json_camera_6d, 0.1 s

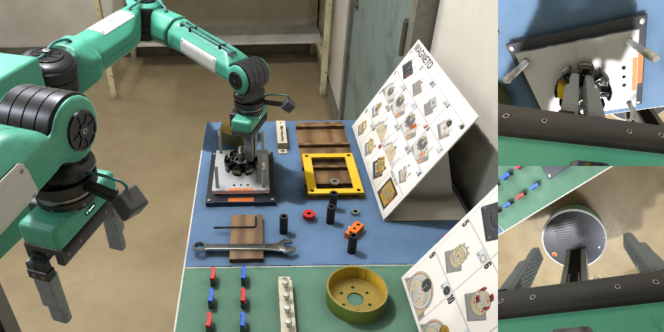R -192 130 607, 2 82 56, -31 54 -78, 110. L 4 -28 1220, 2 82 57, -37 53 -76, 7. Base. Camera 731, -2 -82 -57
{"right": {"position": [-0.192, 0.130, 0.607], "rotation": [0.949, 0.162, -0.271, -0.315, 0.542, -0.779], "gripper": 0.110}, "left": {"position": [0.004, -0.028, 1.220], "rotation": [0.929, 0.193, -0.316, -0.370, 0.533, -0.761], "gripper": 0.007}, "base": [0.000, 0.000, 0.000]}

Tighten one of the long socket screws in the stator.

{"right": {"position": [-0.192, 0.130, 0.607], "rotation": [0.949, 0.162, -0.270, -0.315, 0.543, -0.779], "gripper": 0.110}, "left": {"position": [0.004, -0.027, 1.219], "rotation": [0.685, 0.398, -0.610, -0.728, 0.407, -0.552], "gripper": 0.022}, "base": [0.000, 0.000, 0.000]}
